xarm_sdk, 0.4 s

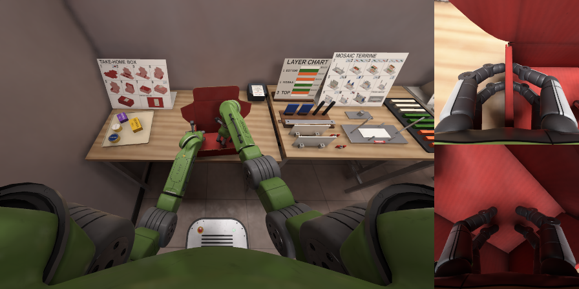R 574 -50 18, 0 3 -100, 72 -70 -2, 30, tips 18 -23 147, 18 23 147, -18 22 146, -18 -23 147. L 605 125 39, 71 5 -70, 7 -100 0, 4, tips 19 12 141, 18 -8 140, -18 -7 139, -18 12 141. Base. Head 0 57. Camera 99 1 724, 54 0 -84, 0 -100 0
right.set_servo_cartesian([573.5, -49.6, 18.3, -179.1, -1.2, 45.9])
right.set_gripper_position(203)
right.move_thumb(18.2, -23.0, 147.1)
right.move_index(18.4, 23.1, 146.7)
right.move_middle(-18.4, 22.1, 146.5)
right.move_ring(-18.4, -23.0, 146.7)
left.set_servo_cartesian([605.0, 124.6, 39.3, -179.7, -45.8, 3.7])
left.set_gripper_position(25)
left.move_thumb(18.5, 11.9, 140.9)
left.move_index(18.4, -7.8, 139.7)
left.move_middle(-18.4, -7.3, 139.5)
left.move_ring(-18.4, 12.0, 140.9)
base.move(0.0, 0.0, 0.0)
head.move(0.1, 57.4)

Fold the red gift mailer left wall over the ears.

right.set_servo_cartesian([572.0, -50.1, 7.7, -178.1, -1.6, 46.1])
right.move_index(18.4, 22.8, 146.8)
right.move_middle(-18.4, 47.2, 150.5)
right.move_ring(-18.4, -23.2, 147.1)
left.set_servo_cartesian([605.7, 124.2, 39.9, -179.8, -46.2, 3.8])
left.set_gripper_position(0)
left.move_thumb(18.5, 11.8, 143.6)
left.move_index(18.4, -7.5, 142.4)
left.move_middle(-18.4, -8.1, 142.2)
left.move_ring(-18.4, 11.0, 143.7)
